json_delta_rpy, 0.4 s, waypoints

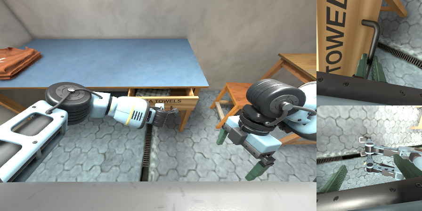R 287 -240 886, -38 5 -93, -91 -20 36, 110. L 596 -15 698, 68 -7 -73, -74 -1 -68, 12. Base. Head 0 52. Camera 205 1 1251, 62 0 -78, 0 -100 0

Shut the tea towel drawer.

{"right": {"position": {"x": 0.9, "y": -0.6, "z": -0.5}, "rotation": {"roll": 0.1, "pitch": 0.1, "yaw": 0.0}}, "left": {"position": {"x": 41.1, "y": -3.7, "z": 0.9}, "rotation": {"roll": 0.0, "pitch": -0.8, "yaw": -0.7}, "grip": 0.00}, "base": {"forward": -0.1, "left": -0.1, "turn_left": 0.0}, "head": {"pan": -0.1, "tilt": -0.1}}
